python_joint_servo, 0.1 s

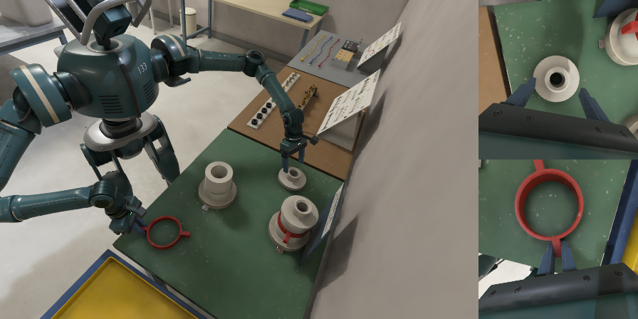R joints 36 54 -59 124 -129 74 19, 389 -170 16, 25 22 -94, 67 -74 0, 13. L joints 87 62 -100 79 -94 56 13, 574 419 89, 36 -4 -93, -10 -100 0, 84. Torso joints 406. Base. Camera 822 -253 812, -42 53 -74, 69 71 11
right.servo_j([0.627, 0.938, -1.030, 2.157, -2.258, 1.298, 0.333])
right.gripper.move(0.013)
left.servo_j([1.518, 1.080, -1.748, 1.375, -1.634, 0.983, 0.232])
left.gripper.move(0.084)
torso.move(0.406)
base.move(0.000, 0.000, 0.000)

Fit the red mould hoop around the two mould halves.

right.servo_j([0.637, 0.941, -1.024, 2.167, -2.246, 1.311, 0.336])
right.gripper.move(0.001)
